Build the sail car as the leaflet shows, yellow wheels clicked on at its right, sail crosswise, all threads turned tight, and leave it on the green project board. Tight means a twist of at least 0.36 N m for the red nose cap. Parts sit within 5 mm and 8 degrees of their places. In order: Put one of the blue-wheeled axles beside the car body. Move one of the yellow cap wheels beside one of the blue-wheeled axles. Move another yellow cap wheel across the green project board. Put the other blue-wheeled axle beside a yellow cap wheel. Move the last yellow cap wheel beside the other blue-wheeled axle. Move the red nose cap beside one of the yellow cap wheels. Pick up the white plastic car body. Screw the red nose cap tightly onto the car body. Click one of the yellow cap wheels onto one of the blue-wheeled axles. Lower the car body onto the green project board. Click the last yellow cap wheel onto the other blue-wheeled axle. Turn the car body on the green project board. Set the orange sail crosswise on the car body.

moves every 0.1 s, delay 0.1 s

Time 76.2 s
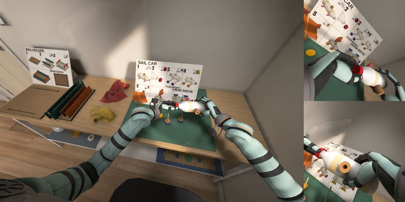C548 R555613339450566555504438578047t513511605i520571605m505570605e606609231 L527610338599514507512462408023t513478604i520442605m507442605e437622265 E511542

L500500499524502500500
L500500499525503501500
L500499499525503501500
L500499499525502500500
L500500499525502500500
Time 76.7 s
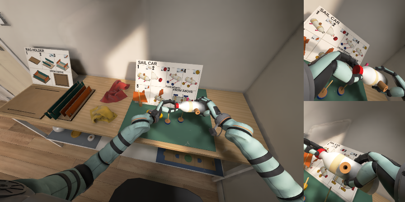C548 R555613339450566555504438578047t512511604i520571605m505570605e606609231 L527610338599512508507507401023t513478604i520442605m507442605e431622263 E511542

L500500499525503500500
L500499499525503500500
L500499499525503501500
L500499500524503501500
L500499500524503500500
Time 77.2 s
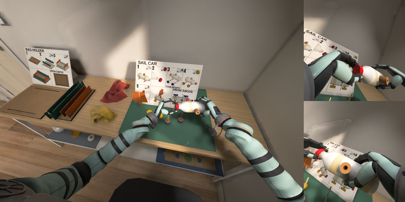C548 R555613339450566555504438578047t512511604i520571605m505570605e606609231 L527610338599511508502548412023t513478604i520442605m507442605e429620267 E511542

L500500499524503500500
L500499499526503501500
L500499500534504501500e512494518
L501500501543505501500
L501500501547506501500
